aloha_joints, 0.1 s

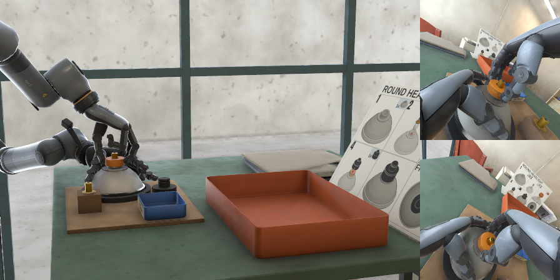R joints 104 69 -111 131 52 -60 100, 538 -102 98, -1 0 -100, 100 -3 -1, 39, tips 16 19 123, 26 74 125, 6 74 124, -13 40 62. L joints 12 19 -44 110 8 -31 86, 537 -103 51, 11 -91 -41, -99 -8 -9, 96, tips 21 16 121, 31 -120 117, 6 -110 123, -22 -144 97. Torso joints 558. Base. Camera 591 -1480 388, 13 98 -18, 99 -13 -1
[0.214, 0.328, -0.771, 1.925, 0.137, -0.540, 1.495, 1.00, 0.021, 0.016, 0.121, 0.031, -0.120, 0.117, 0.006, -0.110, 0.123, -0.022, -0.144, 0.097, 1.815, 1.205, -1.937, 2.288, 0.906, -1.041, 1.746, 0.40, 0.016, 0.019, 0.123, 0.026, 0.074, 0.125, 0.006, 0.074, 0.124, -0.013, 0.040, 0.062, 0.558, 0.000, 0.000, 0.000]

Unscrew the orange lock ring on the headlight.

[0.214, 0.329, -0.772, 1.917, 0.146, -0.545, 1.497, 1.00, 0.017, 0.006, 0.124, 0.031, -0.120, 0.117, 0.006, -0.096, 0.125, -0.022, -0.144, 0.097, 1.841, 1.310, -2.010, 2.265, 0.948, -0.658, 1.231, 0.25, 0.019, 0.039, 0.119, 0.025, 0.064, 0.123, 0.006, 0.064, 0.122, -0.013, 0.040, 0.059, 0.557, 0.000, 0.000, 0.000]
